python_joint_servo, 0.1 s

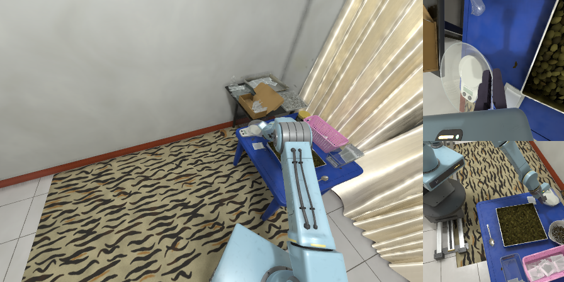R joints -26 72 -9 68 141 -3 90, 776 255 70, 64 12 -76, -27 -89 -36, 4. Torso joints 270. Base. Camera 7 223 813, 56 32 -77, 50 -87 0
arm.servo_j([-0.454, 1.249, -0.161, 1.184, 2.456, -0.046, 1.567])
arm.gripper.move(0.004)
torso.move(0.270)
base.move(0.000, 0.000, 0.000)

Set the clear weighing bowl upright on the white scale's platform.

arm.servo_j([-0.461, 1.260, -0.174, 1.179, 2.458, -0.032, 1.572])
arm.gripper.move(0.000)
